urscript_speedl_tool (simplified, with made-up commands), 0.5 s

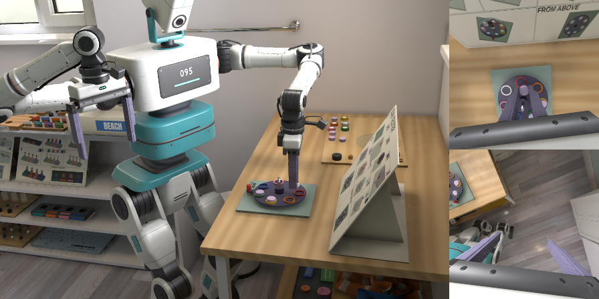R -324 444 1107, 0 100 0, -72 0 -69, 128. L 161 678 1294, 0 100 1, -22 1 -97, 25. Base. Camera 748, -3 40 92, 100 7 0

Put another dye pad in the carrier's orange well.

right: speedl(in_tool([0.000, 0.000, 0.000, 0.00, 0.00, 0.00]), a=5)
right: rq_move(0)
left: speedl(in_tool([-0.017, 0.072, 0.020, 0.00, 0.00, 0.00]), a=5)
left: rq_move(223)
set_base([0.000, 0.000, 0.000])
